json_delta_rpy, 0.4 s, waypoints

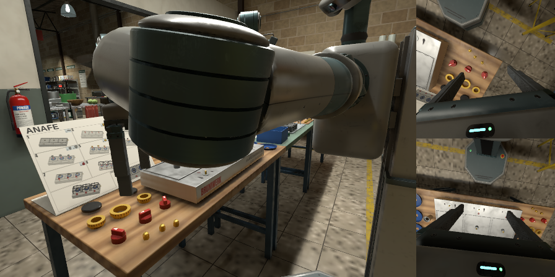R 358 53 319, 0 0 -100, 0 100 0, 128. L 415 518 183, 0 -4 -100, -57 82 -3, 128. Base. Camera 8 813 375, 56 -80 -23, -82 -57 -3

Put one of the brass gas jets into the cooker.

{"right": {"position": {"x": -0.1, "y": 0.0, "z": -0.3}}, "left": {"position": {"x": 9.9, "y": -5.8, "z": 2.1}, "rotation": {"roll": 2.0, "pitch": -0.2, "yaw": 1.2}}, "base": {"forward": -0.1, "left": 0.1, "turn_left": 0.0}}
